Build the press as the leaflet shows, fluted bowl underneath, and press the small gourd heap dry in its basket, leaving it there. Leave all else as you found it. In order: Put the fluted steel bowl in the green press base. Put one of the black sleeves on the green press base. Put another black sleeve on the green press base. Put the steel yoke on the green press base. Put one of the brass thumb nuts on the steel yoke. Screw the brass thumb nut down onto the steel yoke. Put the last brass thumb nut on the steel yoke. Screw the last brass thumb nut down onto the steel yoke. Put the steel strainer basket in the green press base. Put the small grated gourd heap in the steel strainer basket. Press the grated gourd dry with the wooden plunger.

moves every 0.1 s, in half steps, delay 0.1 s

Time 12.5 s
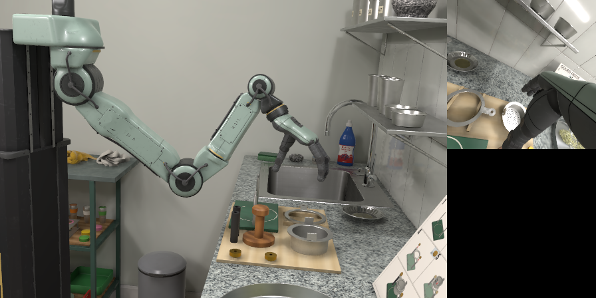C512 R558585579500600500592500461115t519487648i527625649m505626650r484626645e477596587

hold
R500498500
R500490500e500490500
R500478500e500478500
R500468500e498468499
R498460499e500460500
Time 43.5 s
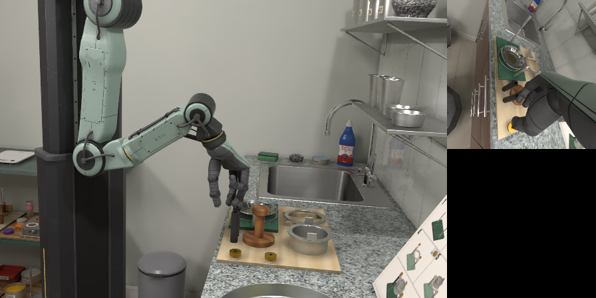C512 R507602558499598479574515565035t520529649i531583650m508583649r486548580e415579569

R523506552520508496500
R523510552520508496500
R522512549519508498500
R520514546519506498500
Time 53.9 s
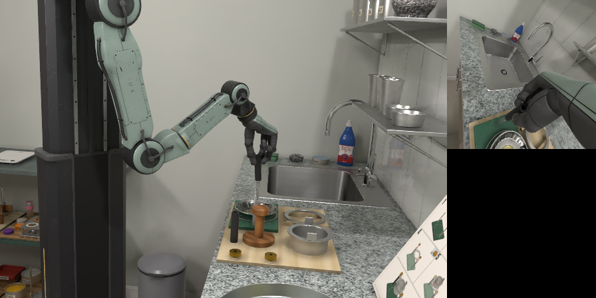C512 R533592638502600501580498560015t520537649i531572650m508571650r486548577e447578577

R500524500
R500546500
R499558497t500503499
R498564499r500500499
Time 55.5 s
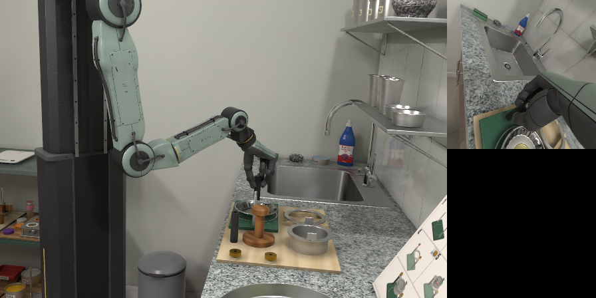C512 R534613638502600501580498560014t520539648i531572650m508572650r486550571e440579572

R500514500m500497499r500500501
R500508500r500499502
Rm500498499
R499500497t500501499r500499502
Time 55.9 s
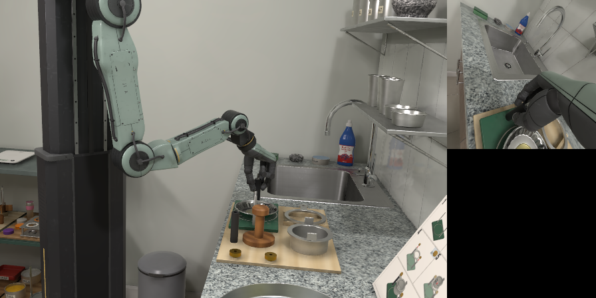C512 R534615638502600501580498560014t520538649i531572650m508572650r486549573e440579572

Ri499499499r500500502
Ri500499500m500499500
Rt500500501i500499500r500500499
Rt500500501i500499500m500501500
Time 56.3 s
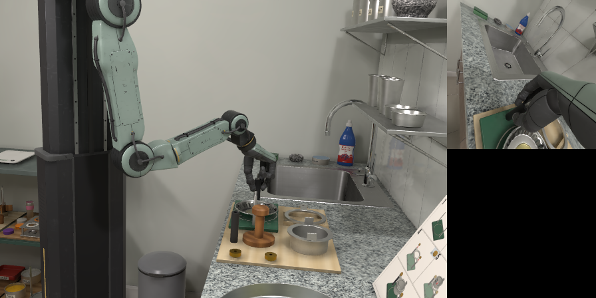C512 R534615638502600501580498560015t520538648i531573650m508573650r486549575e440579572

Rt500499501i500501500
Rt500499500m500501500
Rt500498500i500501500m500501500
Rt500496500i500503500m500503500
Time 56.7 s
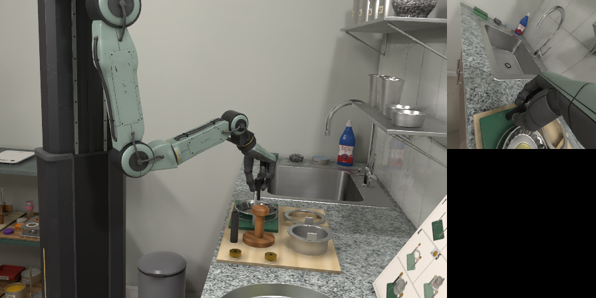C512 R534615638502600501580498560018t520537649i531574650m508574650r486549573e440579572

Rt500494500i499508500m500508500r500500502
Rt500492499i499510499m500510499r500500504
Ri500507500m500507500r500499505
Ri500503500
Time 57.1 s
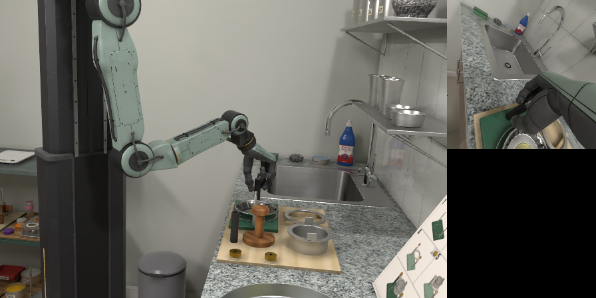C512 R534615638502600501580498560035t520529648i531583650m509583650r486549577e440579572

Rr500500503
R500496500
R500474500
R500448500
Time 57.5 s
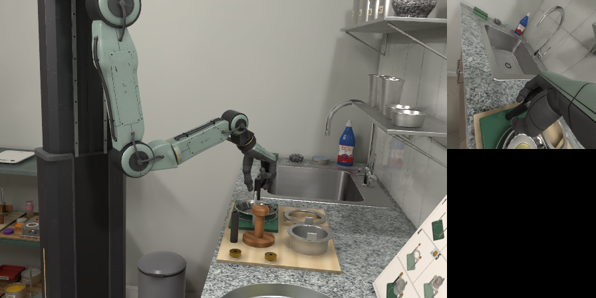C512 R534613638502600501580497560037t520528648i531584650m509584650r486549580e440579572

R500434500
R500432500500502500500
R499448497500508500500
R496470489499512502500
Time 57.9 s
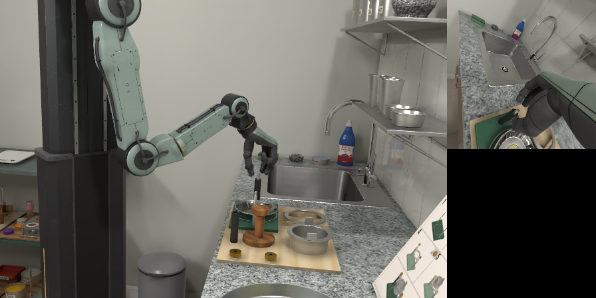C512 R534599638503600501582497558037t520528648i531584650m509584650r486549580e444579575

R491484469499520502500
R488492449500528500500
R482496437500534500500
R480498432499536502500
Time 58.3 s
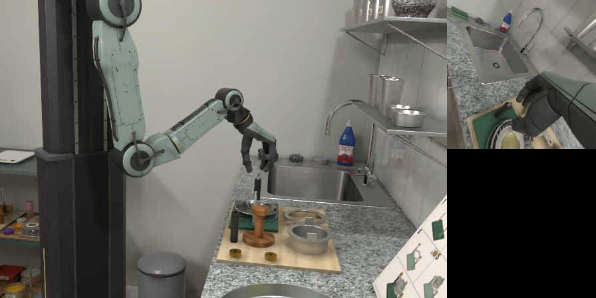C512 R531597628503600501592497540037t520528648i531584650m509584650r486549580e438580571

R480500429499536502500
R481502430499536502500
R481500430499536502500
R480500428497534501500
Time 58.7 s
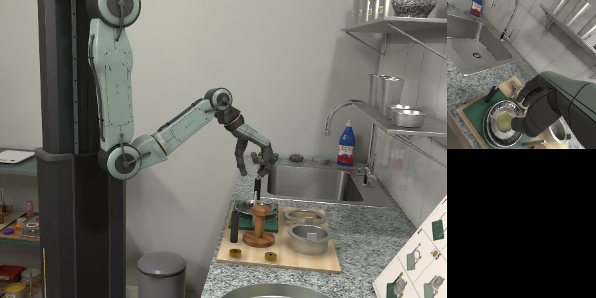C512 R527597612502600501599498513037t520528648i531584650m509584650r486549580e430580566

R480502428497534501500
R480502429499536502500
R481500430499536502500
R482500428497536501500
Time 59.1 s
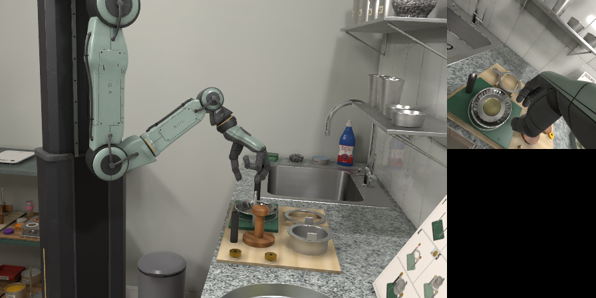C512 R522597597501600501599499486037t520528648i531584650m509584650r486549580e423580562

R482500428497536501500
R480502429499536502500
R480502429500536500500
R481504430497536501500
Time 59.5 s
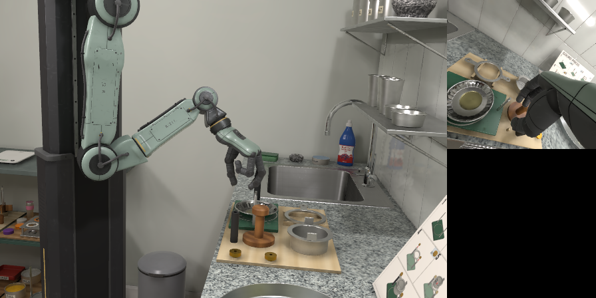C512 R518597581501600501592499460037t520528648i531584650m509584650r486549580e417580561

R483506436497536501500
R486510439499536502500
R487520446499536502500
R489530459499534502500
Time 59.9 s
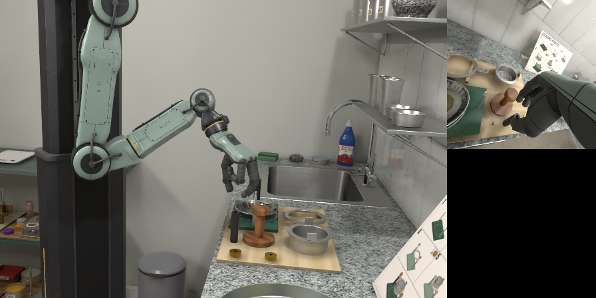C512 R514599567500600501577500436037t520528648i531584650m509584650r486549580e414579561

R494536477497528501500
R497534492498522499500
R498522499
hold
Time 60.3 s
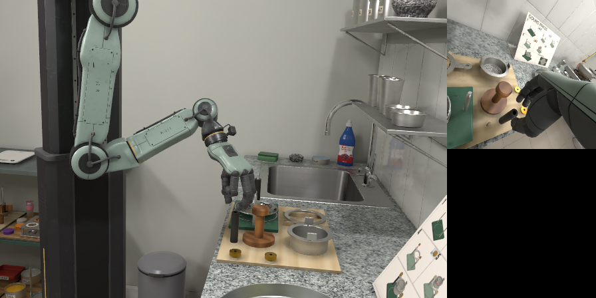C512 R513606564500600500566500425037t520528648i531584650m509584650r486549580e413579560

R500500500
hold
R500502500
R502516501500502500500
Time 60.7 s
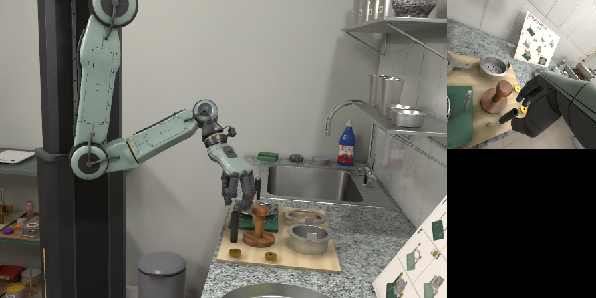C512 R513606564500600500566500425037t520528648i531584650m509584650r486549580e413579560

R502530501501502503500
R500534500
R500532500
R500520500
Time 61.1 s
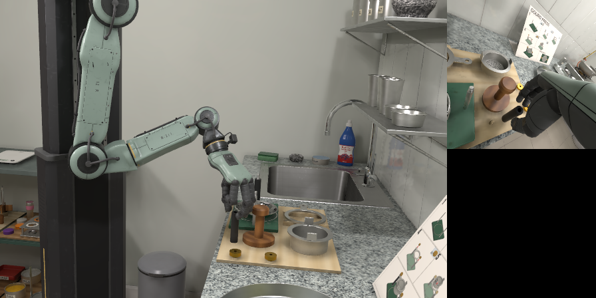C512 R513613564499600500565501424037t520528648i531584650m509584650r486549580e412579560

hold
hold
Rt500500501i500498500m500497500
Rt500504501i500494500m500494500
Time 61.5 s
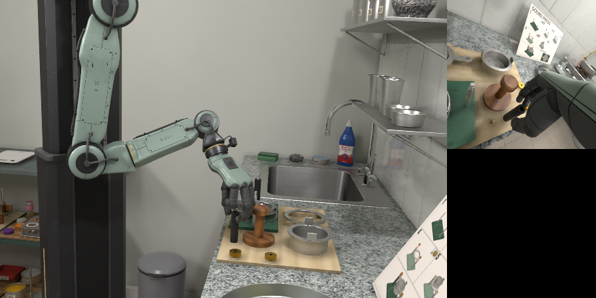C512 R514614564499600500565501424036t520528648i531584650m509584650r486549580e412579560

Rt500508501i500491500
Rt500511500i500494500m500494500
Rt500506500i500494500m500494500
Rt500501499i500499499m500499499
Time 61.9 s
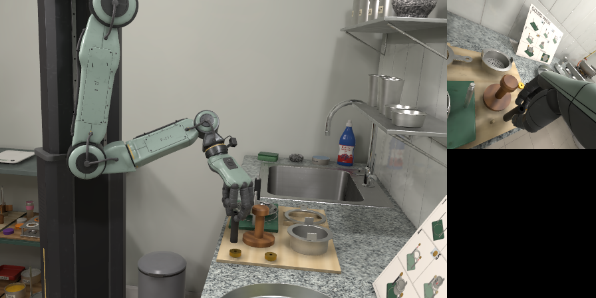C512 R514614564499600500565501424019t520538649i531575650m509576650r486549580e412579560

Rt500506498i500495499m499496498r500500499
Rt499502500i500499500m500498500r500499500
Rt500503499i500499500m500498500
Rt501508498i499496499m500496499r500500497
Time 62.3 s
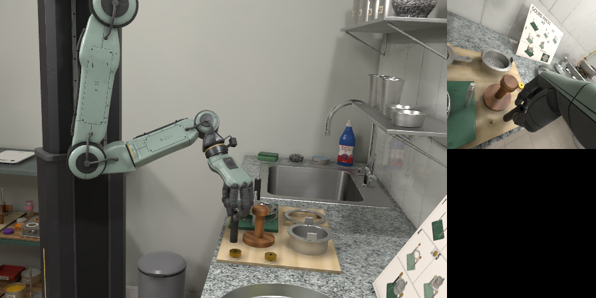C512 R514614564499600500565501424015t520539648i531573650m508574650r486548580e412579560

R500496500t501511497i499495498
R500474500t501508498i499496499r500500496
R504446502500496500500i499495499m500496499r500500497
R514420507500484500500i499496499r500500497
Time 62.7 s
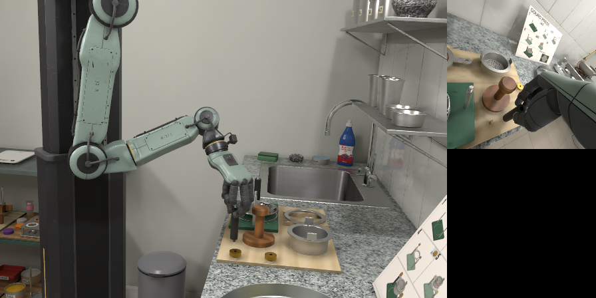C512 R514608565499600500566501425013t520540648i530573650m508573650r486548575e413579560

R522410513500474500500r500500497
R528412521500468500500t501506498r500501497
R529422528500466500500r500501497
R531438540500464500500t500506499r500501497
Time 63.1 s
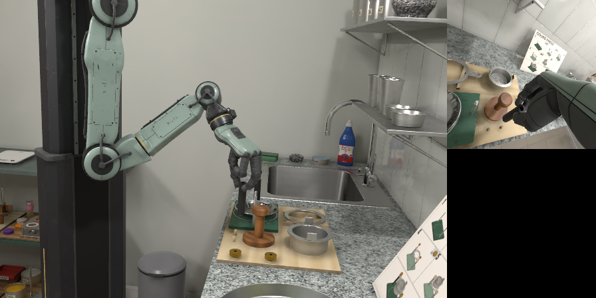C512 R519589569500600500581500442014t520540648i530573650m508573650r486549571e424580564

R531456554499464502500t500506499i500497499m500497499r500501497
R529476566499466502500
R529488571502468501500t501506498r500502498
R525496562503472499500t500504499i500498500m500498499r500501500
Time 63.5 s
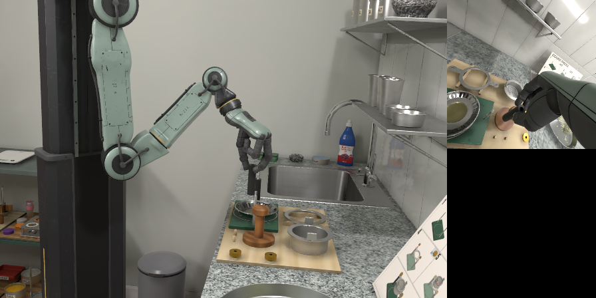C512 R526582583499600499594501465014t520540648i531572650m508573650r486550568e435580567

R517498547503480499500t500503499i500499500r500500501
R507500526502490501500m500499499r500499502
Rt500502499r500499503
R500500500501500498500
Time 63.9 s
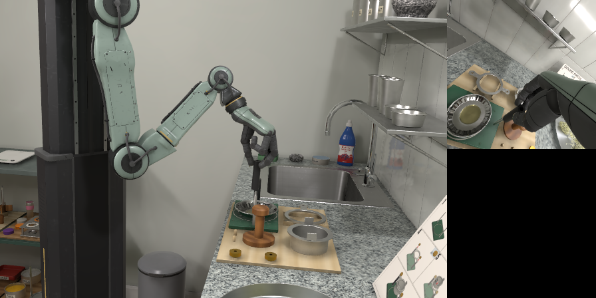C512 R528582589498600499597501475015t520539648i531573650m508573650r486550570e438580569

Rr500500502
Rt501504499
R500502500t501506499i499497499m499497499r500500499
R501506498504500497500t501507499r500501498
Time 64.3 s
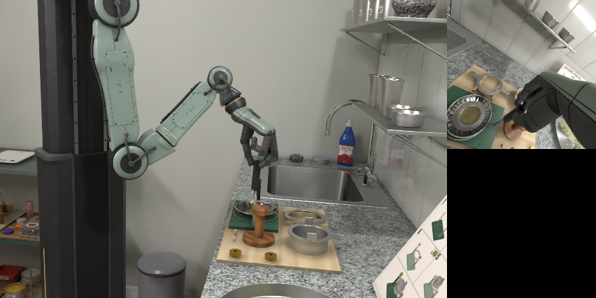C512 R529582589499600500597501475014t520539648i531573650m508573649r486550572e437580569

R499510497505500494500r500501497
R498512499m500497499
R498516499t500505499
R500520500t500504499m500498499
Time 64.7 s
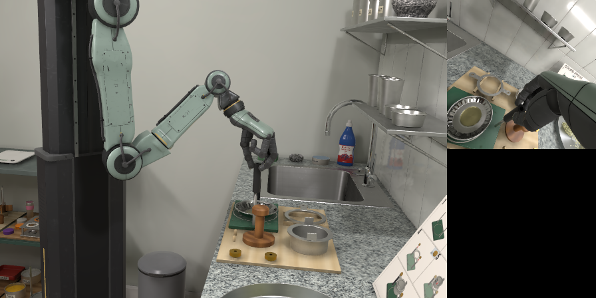C512 R528585589502600502597499475014t520540649i531573650m508573649r486551569e433580567

R502524501t500503499i500498499r500500501
R500524500t500503499r500499502
R498522499t500503499r500499503
R498512499m500499500
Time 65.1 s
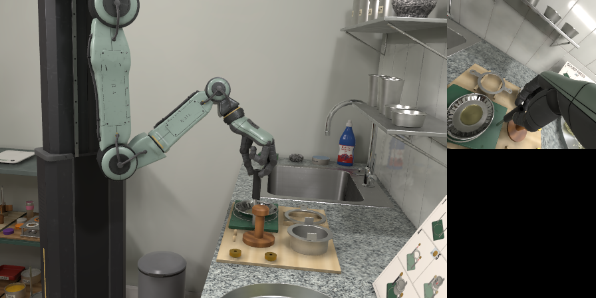C512 R529590589502600502597499475014t520539649i531573650m508572649r486550571e430580566

R500504500t500505499m500498500r500500501
Rt500506498i499497499m500498499r500500499
Rm500497499r500501498
hold
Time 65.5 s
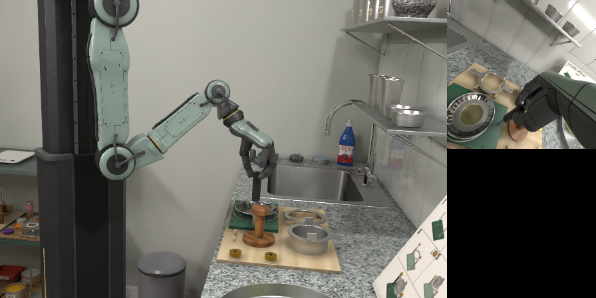C512 R529591589502600502597499474014t520540648i530573649m508573649r486550571e429580565

Rt501506499r500501498
R500512500t501508498i500495499m500496498
R500534500t501509498r500500498
R498552499t500508498
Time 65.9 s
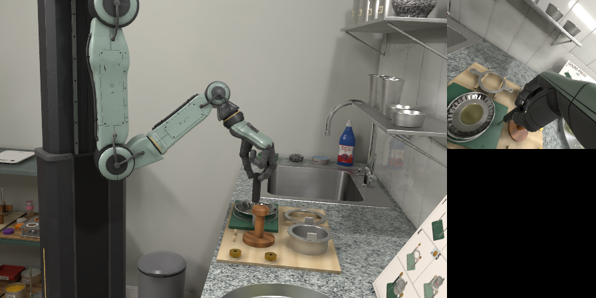C512 R529594589502600502597499474013t520540648i531572650m508572649r486551569e428580565

R498560499t500507498i499496499m500497499
R498558499
R497552501t500506499i499497499r500501500
R499540502t500505499m500497499
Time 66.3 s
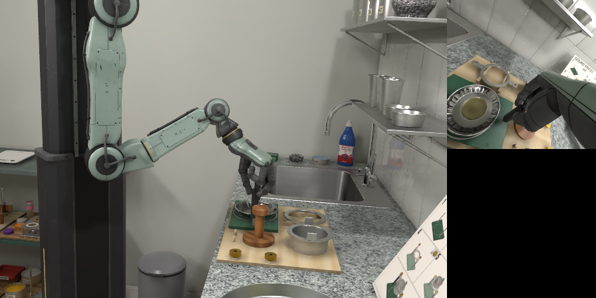C512 R528607589502600502597499475013t520540648i531572650m508572649r486551568e422580563

R500526500i499497499r500500501
R500514500t500504499i499498499m500498499
Rt500503499r500499502
R498502499r500499503
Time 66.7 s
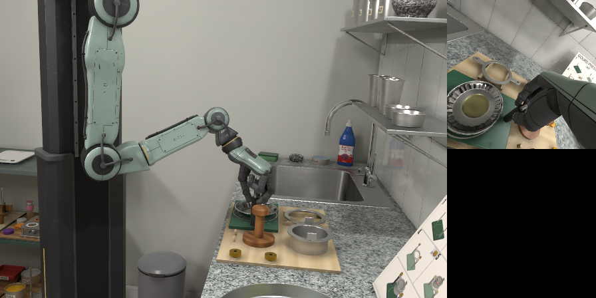C512 R529610589502600502597498475014t520539648i530573650m508572649r486551569e420580562

hold
Rt501506498i500497499m500497499r500500501
Rt500503500i500498500m500499500
Rt500500501i500501500m500500501r500500499
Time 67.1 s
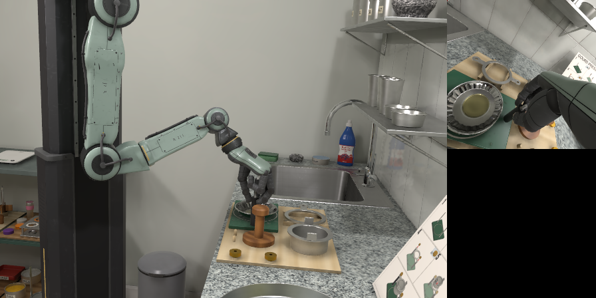C512 R529610589502600502597498475014t520539648i531573650m508573649r486551571e420580562

Rt500499500m500501500
Ri500501500
Rt500499499i500501500m500501499
Rt500498500i500502500m500502500
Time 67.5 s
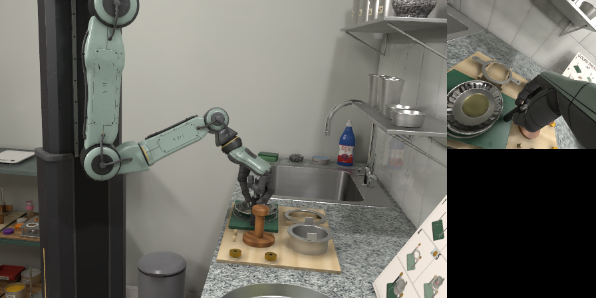C512 R528611589502600502597499474017t520538648i531574650m508574649r486551570e420580562

Rt500494500i500505500m500506500
Rt500491500i500509500m500509500r500499504
Rt500489500i500511500m500511500r500499506
Rt500489500i500512500m500511500r500499507
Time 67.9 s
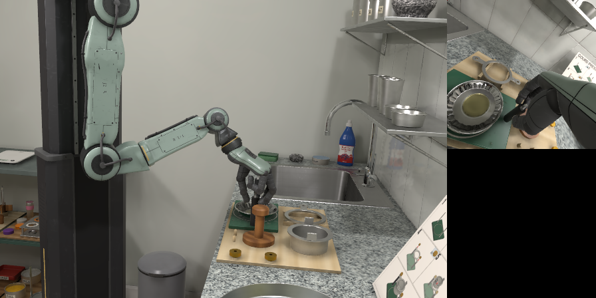C512 R528611589502600502597499474034t520530648i531583650m508583649r486550574e420580562

Rt500489500i500512500m500511500r500499505
Rt500488500i500511500m500511500r500499503
Rt500488500i500511500m500512500r500499502
Rt500488500i500511500m500511500
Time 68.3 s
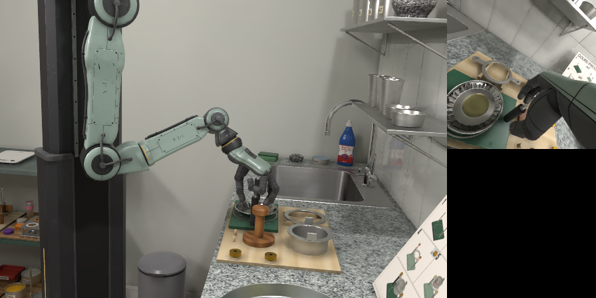C512 R528611589502600502597499474062t519516648i531597650m508597649r487548579e420580562

Rm500508500r500500501
hold
hold
hold
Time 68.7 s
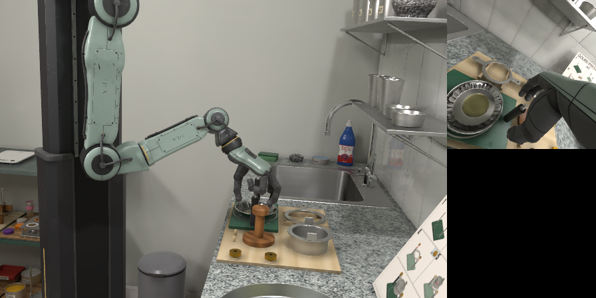C512 R528611589502600502597499474078t519508648i531605650m508605649r486548580e420580562

R500486500
R500458500
R508448506498492499500
R521458517498480499500
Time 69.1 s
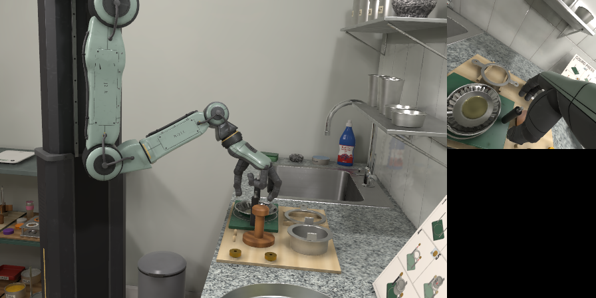C512 R530602590503600501598498479078t519508648i531605650m508605649r486548580e423580563

R529474526500472500500
R536488531500466500500
R539498533500464500500
R538502532501464498500
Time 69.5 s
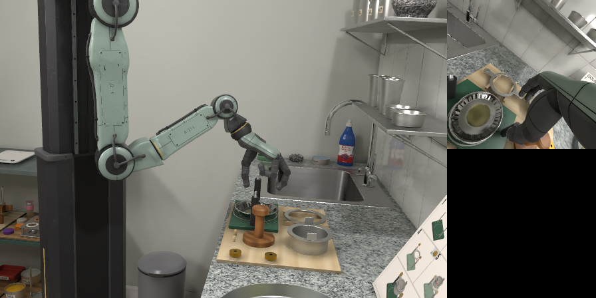C512 R537600596502600502600498501078t519508648i531605650m508605649r486548580e431580566

R537500534502462496500
R537500534501464498500
R538500532501464498500
R538500532501464498500
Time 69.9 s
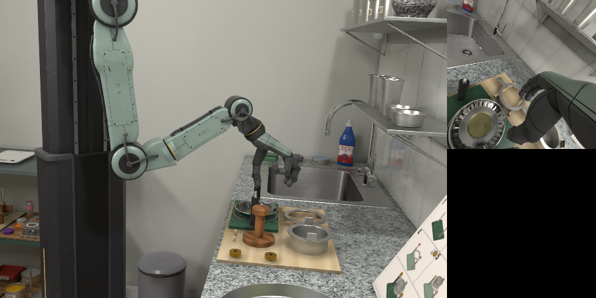C512 R545600604503600502595497530078t519508648i531605650m508605649r486548580e440580568

R534500530501466498500
R531500527501470498500
R529502523501470498500
R529506526501468498500
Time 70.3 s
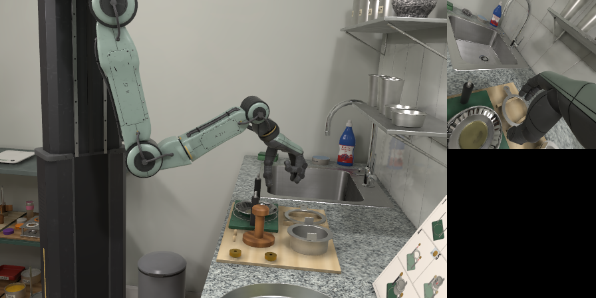C512 R553601610503600503583496555078t519508648i531605650m508605649r486548580e450578570

R532512530501466498500
R533518528503464499500
R531522527503464499500
R529524526502464496500
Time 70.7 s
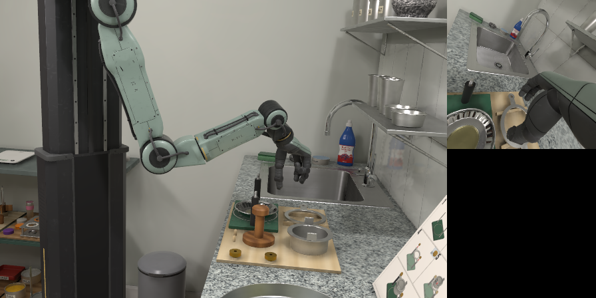C512 R559604616502600505568495574078t519508648i531605650m508605649r486548580e461575572

R528526525502464496500
R529530523503464499500
R529532523503464499500
R529532523501464498500
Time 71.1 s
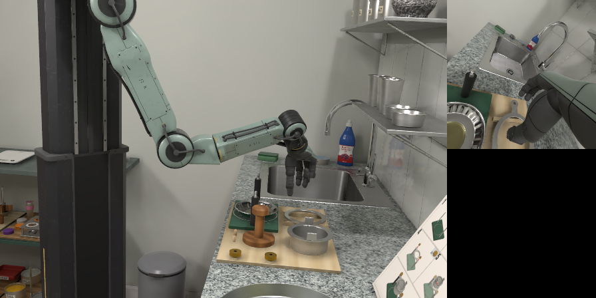C512 R566611622502600506544493590078t519508648i531605650m508605649r486548580e472570573

R527532522501464498500
R526534524503464499500
R523530521503468499500
R519524516501474498500
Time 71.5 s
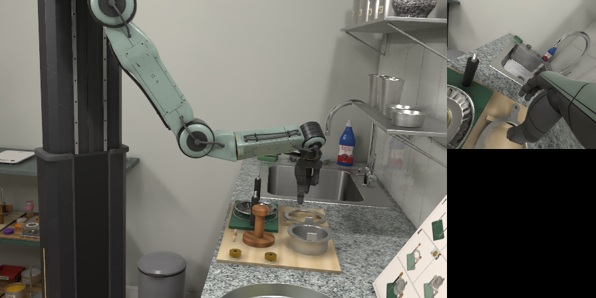C512 R572618627501600508518492598078t519508648i531605650m508605649r486548580e486562576

R513516511501484498500
R504506504500494500500
R500500500500498500500
R498498499
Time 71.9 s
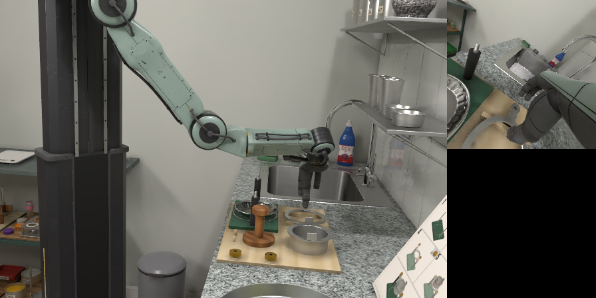C512 R573620629500600508510492599078t519508648i531605650m508605649r486548580e491558577

hold
hold
R502520501
R502540501498502499500
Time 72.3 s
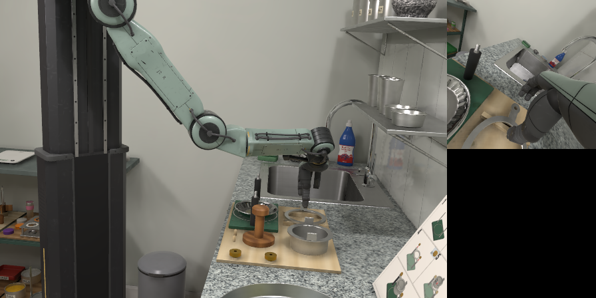C512 R573622628500600508510492599078t519508648i531605650m508605649r486548580e491558577

R501542498
R499534493
R498518486
R497506479
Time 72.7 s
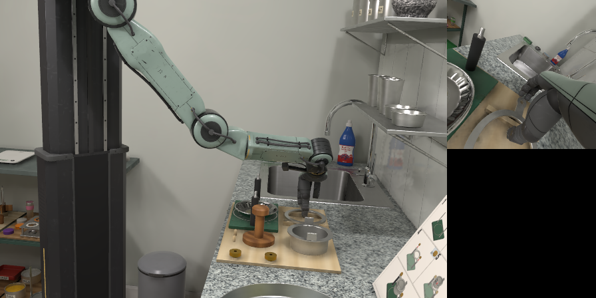C512 R573629627501600507511492599078t519508648i531605650m508605649r486548580e492557577

R496500476
R496500476
R498500486m500499501
hold
